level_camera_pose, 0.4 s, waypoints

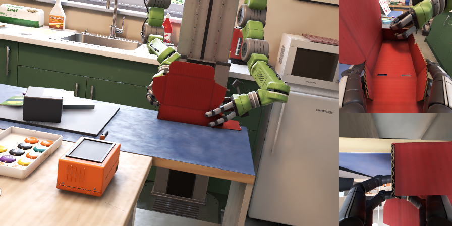R 26 406 1428, -4 52 -85, 100 0 -5, 4, tips 18 -8 129, 18 12 128, -18 5 129, -18 -5 129. L 208 421 1436, -89 45 4, 5 0 100, 124, tips 18 70 147, 18 -70 148, -18 -69 148, -18 66 149. Base. Camera 452, 4 29 96, 99 -14 0
R506602607496552415600500495004t500500500i500500500m500500500r500500500 L552605609411545504505500600124t500500500i500500500m500500500r500500500 B500500500

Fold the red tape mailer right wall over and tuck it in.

R506605607495553415600500495000t500518487i500476482m500477481r500523481 L552605609411545505505500600120t500498500i500503501m500505502r500499501
